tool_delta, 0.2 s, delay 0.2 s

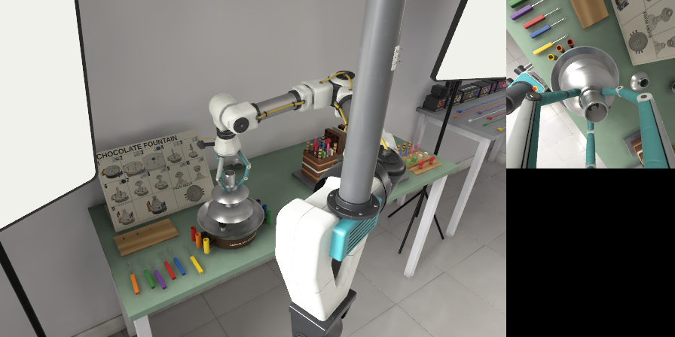R -75 687 1015, 1 99 13, 43 -12 90, 48, tips 0 -29 198, 27 17 199, -26 16 199. Base. Camera 907, 0 52 85, 100 -1 0

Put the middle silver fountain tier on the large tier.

R499497523500500500486t500503500i494497499m506498499 B500500500
